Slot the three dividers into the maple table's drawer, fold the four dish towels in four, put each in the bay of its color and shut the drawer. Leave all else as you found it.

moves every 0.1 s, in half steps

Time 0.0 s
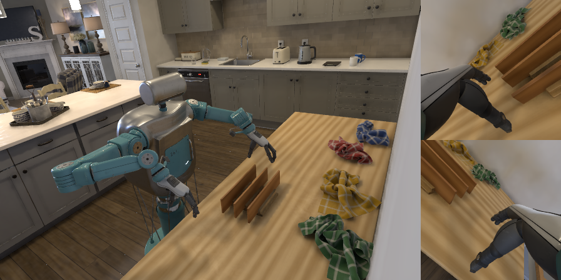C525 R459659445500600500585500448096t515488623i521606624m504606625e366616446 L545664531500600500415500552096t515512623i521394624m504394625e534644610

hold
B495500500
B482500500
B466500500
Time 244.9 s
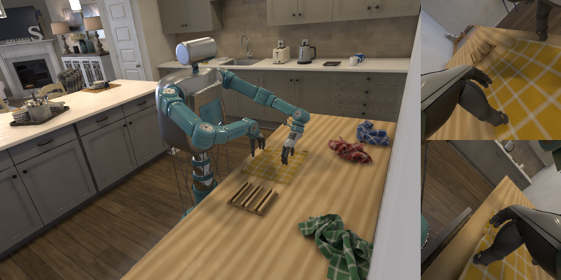C525 R548679578500600500559500581080t515499625i521594625m504594625e482618511 L583678549498600501561501579080t515501624i521406625m505406625e566618625

hold
R504500497 L500502502
R509502494 L501504504
R517506491 L501508506
R522508486 L500510508
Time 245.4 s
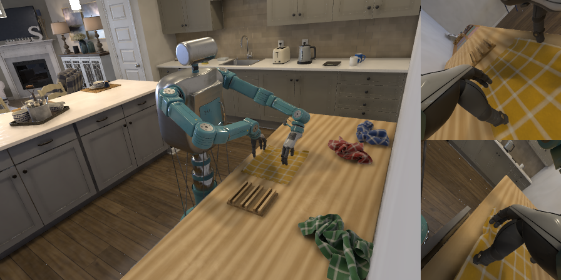C525 R549680577500600500559500581080t515499625i522594625m504594625e483619512 L583679550498600501561500579080t515501624i521406625m505406625e566619626

R525512483e512498508 L500512508
R527514483 L500514508
R524516485 L500516508
R518516488 L501518506
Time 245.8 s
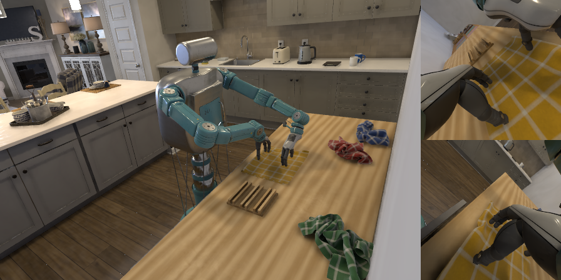C525 R555683573500600500559500581080t515499625i521594625m504594625e485619514 L583682552498600501561500580080t515501624i521406625m505406625e567621628

R509514494 L501516504
R504512497 L498512500
hold
L500502500
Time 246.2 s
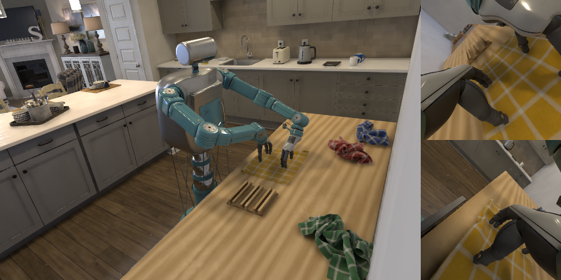C525 R556685572500600500559500581080t515499625i521594625m504594625e485620515 L583685552498600501561500579080t515501624i521406625m505406625e566622628

hold
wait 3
R500504500 L500502500
R500506500 L500504500
R500508500 L500506498
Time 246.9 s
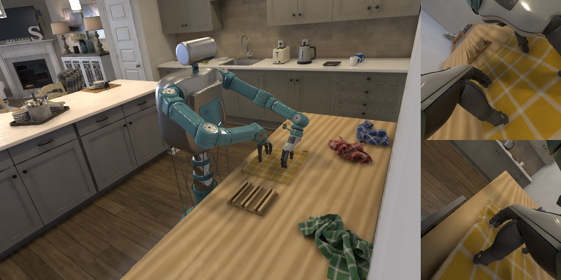C525 R556686572500600500559500581080t515499625i521594625m504594625e485621515 L583685552498600501561500580080t515501624i521406625m505406625e566622627

R500506500 L500506500
R500506500 L500506500
R500508500 L500508500
L500508500
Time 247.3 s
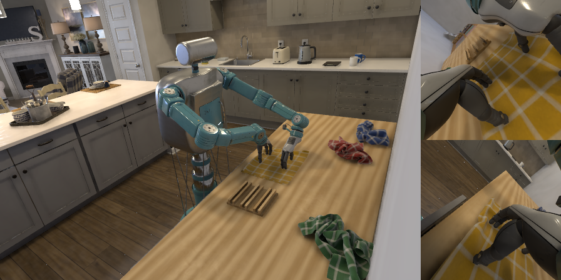C525 R556687572501600500559499581080t515499624i522594625m504594625e485621515 L583686552498600501561501579080t515501624i521406625m505406625e565622627

Lm499500500
R500506500m500501501 Lm499499500
Ri499501500
Rt500501500
Rm501501501
Rt500503500i500497500m500497501 Lt500496500i500504500m500503500
Rt500505500i500495500m500495500 Lt500494500i500506500m500506500
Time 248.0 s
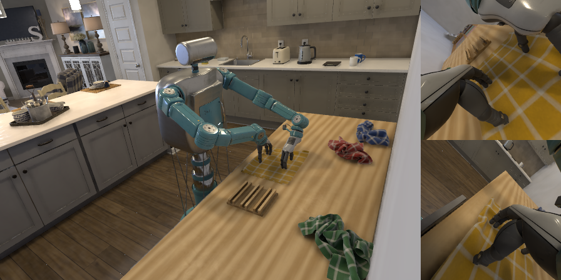C525 R556686573501600500559499581080t515499624i521594625m504593625e485621515 L583686552498600501561501579079t515500624i521406625m504406625e565622627

Rt500505500 Lt500493500i500506500
Rt500505500i500495500m500495500 Lt500493500i500506500m500506501
Rt500506500i500495500m500495500 Lt500493500i500506500m500505501
Ri500495500m500495500 Lt500494500i500506500m500505500
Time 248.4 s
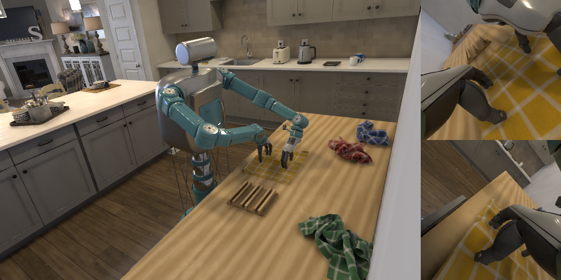C525 R556687573501600500559499581070t515503624i521588625m504589625e485621515 L583686552498600501561501579066t515494624i521414625m504411625e565622626

Rt500506500i501495500m500495500 Lt500494500i500506500m500505500
Rt500506500i501495500m500495500 Lt500494500i500505500m500505500
Rt500506500i500495500m500495500 Li500505500m500505500
Rt500506500i500495500m500495500 Lt500495500i500505500m500505500
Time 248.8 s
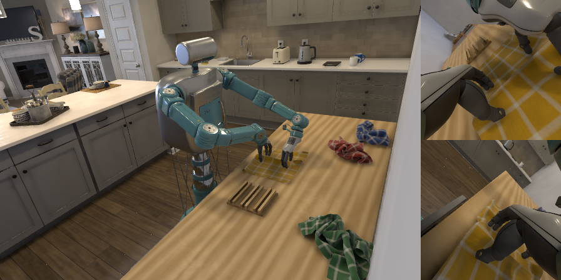C525 R556686573501600500559499581061t515508624i521584625m504584625e485621515 L583686552498600501561501579056t515489624i521420625m504416625e565622626

R500504498t501506500i500495500m500495500 Lt500495500i500505500m500505500
R500506498i500495500m500495500 Li500505500
Rt500505500i500495500m500496500 Lt500495500i500505500m500504500
Rt500505500i500495500m500496500 Li500505500m500504500
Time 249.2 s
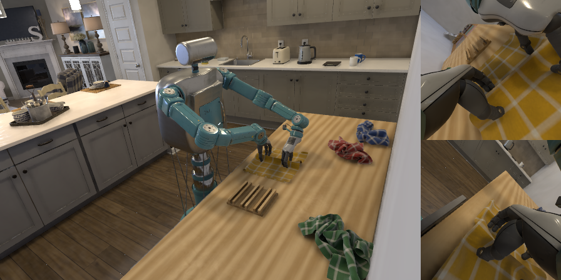C525 R556686573501600500559499581052t515512624i521579625m504579625e485621515 L583686552498600501561501579047t515485624i521425625m504421625e565622626

Ri500495500m500496500 Lt500496500m500504500
Rt500505500i500495500m500496500 Lt500496500i500505500m500504500
Ri500495500m500496500 Lt500496500m500504500
Rt500505500i500495500m500496500 Lt500496500i500505500
